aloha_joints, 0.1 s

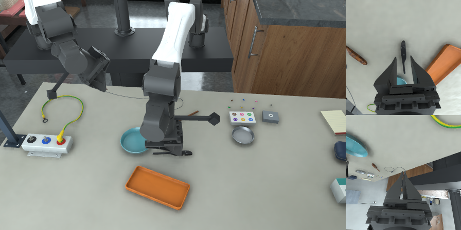R joints 32 28 95 52 52 -86, 358 -28 97, -27 56 -79, -87 -49 -4, 3. L joints 15 63 46 71 89 -73, 546 211 31, -1 -1 -100, 100 3 -1, 36. Camera 1018 180 649, -70 2 -72, 2 100 0
[0.262, 1.099, 0.808, 1.237, 1.559, -1.277, 0.48, 0.566, 0.481, 1.661, 0.913, 0.909, -1.504, 0.03]

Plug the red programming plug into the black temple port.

[0.262, 1.106, 0.801, 1.237, 1.559, -1.277, 0.48, 0.566, 0.481, 1.661, 0.913, 0.909, -1.504, 0.00]
